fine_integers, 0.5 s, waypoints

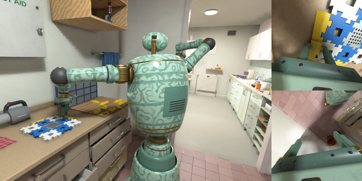R 326 -467 328, 0 0 -100, 0 100 0, 110. L 405 543 23, -8 10 -99, -61 78 13, 44. Base. Camera -662 593 445, 83 -50 -24, -51 -86 4
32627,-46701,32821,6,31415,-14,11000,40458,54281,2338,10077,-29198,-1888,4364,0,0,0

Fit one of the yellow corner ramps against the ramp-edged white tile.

32646,-46756,32809,6,31411,-11,11000,40458,54281,2138,10066,-29141,-1960,5864,-5,-19,-4
